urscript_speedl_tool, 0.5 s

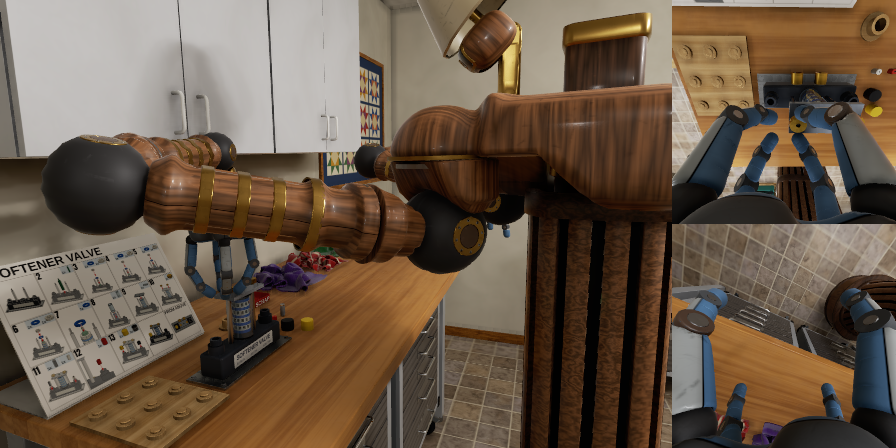R 491 278 1562, 0 100 0, -70 0 -72, 195, tips 0 -110 179, 109 0 179, 0 109 179, -109 0 179. L -244 272 910, -1 100 1, -36 -2 93, 40, tips 0 35 182, 26 0 179, 0 -25 178, -28 2 179. Base. Camera 1411, 0 15 99, 100 3 0

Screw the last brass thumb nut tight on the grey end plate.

speedl(in_tool([0.002, 0.001, -0.001, 0.00, 0.00, 0.00]), a=5) # right
rq_move(0) # right
set_thumb([0.000, 0.000, 0.000]) # right
set_index([0.000, 0.000, 0.000]) # right
set_middle([0.000, 0.000, 0.000]) # right
set_ring([0.000, 0.000, 0.000]) # right
speedl(in_tool([-0.027, 0.086, -0.001, 0.00, 0.00, 0.00]), a=5) # left
rq_move(214) # left
set_thumb([0.000, -0.001, 0.000]) # left
set_index([0.000, 0.000, 0.000]) # left
set_middle([0.000, 0.000, 0.000]) # left
set_ring([-0.004, -0.003, 0.002]) # left
set_base([-0.001, 0.001, 0.005])
